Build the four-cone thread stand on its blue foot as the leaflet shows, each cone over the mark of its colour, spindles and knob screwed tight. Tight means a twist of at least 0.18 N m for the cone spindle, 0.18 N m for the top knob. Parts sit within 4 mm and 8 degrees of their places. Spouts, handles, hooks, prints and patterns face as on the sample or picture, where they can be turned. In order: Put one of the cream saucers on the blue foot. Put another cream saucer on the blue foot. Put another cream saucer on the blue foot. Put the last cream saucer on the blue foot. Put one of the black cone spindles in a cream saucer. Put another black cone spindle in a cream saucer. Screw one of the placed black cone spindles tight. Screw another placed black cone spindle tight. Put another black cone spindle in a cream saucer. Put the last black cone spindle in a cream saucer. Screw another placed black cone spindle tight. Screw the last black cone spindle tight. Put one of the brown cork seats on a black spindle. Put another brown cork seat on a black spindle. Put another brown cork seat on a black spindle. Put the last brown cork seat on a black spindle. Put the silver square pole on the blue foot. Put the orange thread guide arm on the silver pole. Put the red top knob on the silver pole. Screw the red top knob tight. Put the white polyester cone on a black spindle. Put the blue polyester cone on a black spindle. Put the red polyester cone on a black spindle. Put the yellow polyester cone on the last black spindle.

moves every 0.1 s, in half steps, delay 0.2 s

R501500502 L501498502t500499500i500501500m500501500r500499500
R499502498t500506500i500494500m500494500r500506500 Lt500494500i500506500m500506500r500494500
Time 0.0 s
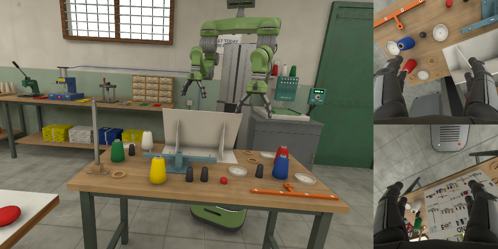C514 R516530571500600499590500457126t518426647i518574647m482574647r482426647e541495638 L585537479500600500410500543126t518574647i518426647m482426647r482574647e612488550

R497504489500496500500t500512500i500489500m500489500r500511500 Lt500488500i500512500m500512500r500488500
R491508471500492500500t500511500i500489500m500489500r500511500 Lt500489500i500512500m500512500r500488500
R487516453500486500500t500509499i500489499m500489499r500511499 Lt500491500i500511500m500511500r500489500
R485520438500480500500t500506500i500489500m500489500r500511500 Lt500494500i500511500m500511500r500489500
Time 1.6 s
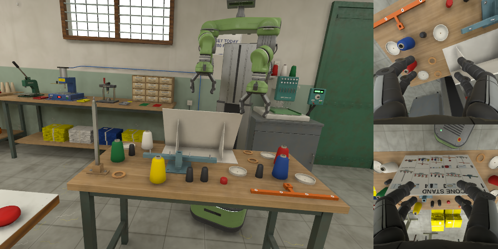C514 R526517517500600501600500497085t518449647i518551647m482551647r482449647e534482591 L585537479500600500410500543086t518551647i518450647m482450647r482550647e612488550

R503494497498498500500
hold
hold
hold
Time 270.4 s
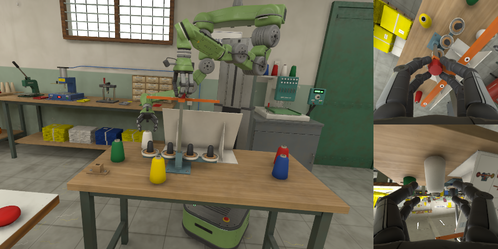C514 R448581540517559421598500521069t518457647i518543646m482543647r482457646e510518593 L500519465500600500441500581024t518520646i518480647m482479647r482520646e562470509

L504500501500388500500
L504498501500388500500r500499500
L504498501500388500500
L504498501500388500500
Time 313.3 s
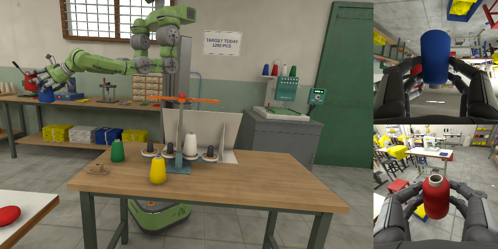C514 R286514534410534472471500596043t519471646i518531646m482535646r482467646e387489616 L322524506420559515481500402048t519531646i518467646m482470646r482528646e432489544

B502477471
B502482478
B502488485
B501494492
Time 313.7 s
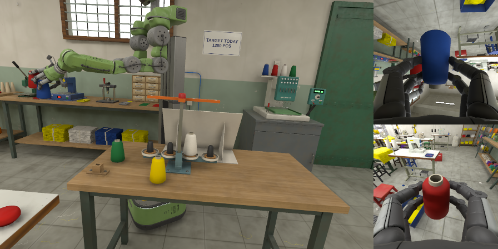C514 R271514560408534481480500598043t519471646i518531646m482535646r482467646e380489631 L304524529422559523471500404048t519531646i518467646m482470646r482528646e419489554

hold
hold
hold
hold
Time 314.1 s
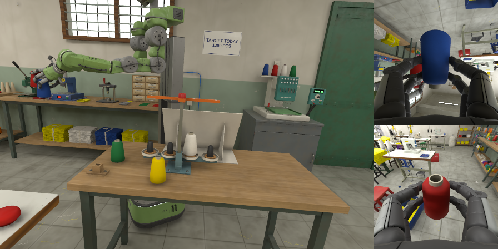C514 R269514565407534483482500598043t519471646i518531646m482535646r482467646e379489633 L301524533423559525469500405048t519531646i518467646m482470646r482528646e417489556

hold
hold
L508494500506500501500
L520490495514498502500
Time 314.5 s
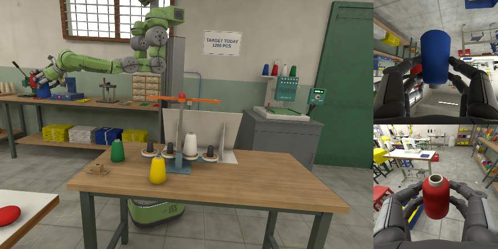C514 R269514565407534484482500598043t519471646i518531646m482535646r482467646e379489633 L301524533423558525469500405048t519531646i518467646m482470646r482528646e417489556

L538484487526496503500
L554478483538496504500
L572470477554494506500
L584464472566494507500
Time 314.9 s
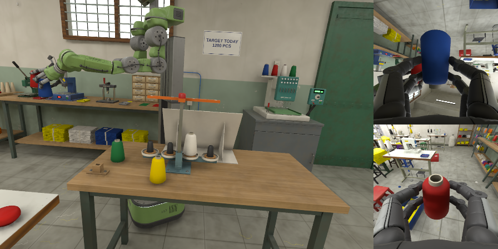C514 R269514565407534484482500598043t519471646i518531646m482535646r482467646e379489633 L306522531421554531471512405048t519531646i518467646m482470646r482528646e421491554

L595462468580494508500
L600460466591498509500
L603464466596502510500
L603466466597506514500
